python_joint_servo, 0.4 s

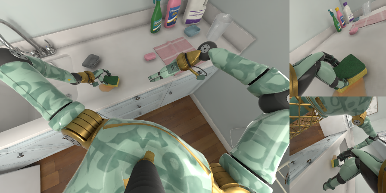R joints 113 18 68 82 -22 -55 -105, 383 54 181, 26 35 -90, -73 69 6, 76, tips 13 -5 104, 18 84 105, 3 84 105. L joints 154 56 -39 110 95 -26 -141, 347 371 32, 14 -29 -95, -98 -18 -9, 46, tips 13 -10 105, 18 -69 105, 4 -68 106. Torso joints 761. Camera 111 25 563, 36 14 -92, 36 -93 0
right.servo_j([1.980, 0.311, 1.195, 1.428, -0.386, -0.957, -1.833])
right.gripper.move(0.076)
right.move_thumb(0.013, -0.005, 0.104)
right.move_index(0.018, 0.084, 0.105)
right.move_middle(0.003, 0.084, 0.105)
left.servo_j([2.683, 0.974, -0.681, 1.927, 1.660, -0.461, -2.466])
left.gripper.move(0.046)
left.move_thumb(0.013, -0.010, 0.105)
left.move_index(0.018, -0.069, 0.105)
left.move_middle(0.004, -0.068, 0.106)
torso.move(0.761)

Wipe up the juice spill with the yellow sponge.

right.servo_j([1.981, 0.311, 1.194, 1.432, -0.386, -0.953, -1.831])
right.gripper.move(0.077)
right.move_thumb(0.013, -0.006, 0.104)
right.move_index(0.018, 0.084, 0.106)
right.move_middle(0.004, 0.084, 0.105)
left.servo_j([2.624, 0.919, -0.789, 2.025, 1.761, -0.643, -2.589])
left.gripper.move(0.029)
left.move_thumb(0.013, -0.017, 0.105)
left.move_index(0.018, -0.065, 0.105)
left.move_middle(0.004, -0.066, 0.106)
